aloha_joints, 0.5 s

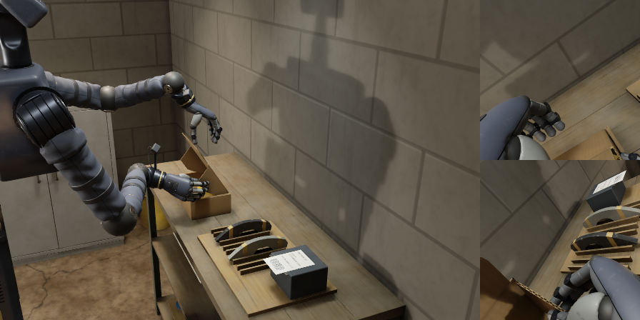R joints 24 2 -65 84 -50 -92 172, 563 -18 125, 94 17 -30, 15 -98 -9, 0, tips 15 40 124, 21 54 125, 4 54 125, -13 51 121, -27 51 109. L joints 67 23 -62 94 45 -84 54, 597 32 261, -8 -9 -99, -99 14 6, 55, tips 15 -12 125, 21 -82 126, 4 -82 125, -13 -82 121, -28 -84 109. Torso joints 762. Base. Camera -76 -1377 809, 46 81 -37, 87 -50 0
[1.164, 0.395, -1.088, 1.649, 0.784, -1.473, 0.947, 0.57, 0.015, -0.012, 0.125, 0.021, -0.082, 0.126, 0.004, -0.082, 0.125, -0.013, -0.082, 0.121, -0.028, -0.084, 0.109, 0.422, 0.042, -1.126, 1.460, -0.880, -1.612, 3.002, 0.00, 0.015, 0.040, 0.124, 0.021, 0.054, 0.125, 0.004, 0.054, 0.125, -0.013, 0.051, 0.121, -0.027, 0.051, 0.109, 0.762, 0.000, 0.000, 0.000]

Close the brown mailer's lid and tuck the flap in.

[1.049, 0.476, -1.129, 1.840, 0.616, -1.418, 1.058, 0.58, 0.015, -0.012, 0.125, 0.021, -0.082, 0.126, 0.004, -0.082, 0.125, -0.013, -0.082, 0.121, -0.028, -0.085, 0.110, 0.421, 0.045, -1.126, 1.462, -0.876, -1.605, 3.005, 0.00, 0.015, 0.057, 0.118, 0.020, 0.046, 0.122, 0.004, 0.050, 0.124, -0.012, 0.046, 0.119, -0.027, 0.051, 0.109, 0.762, 0.000, 0.000, 0.000]
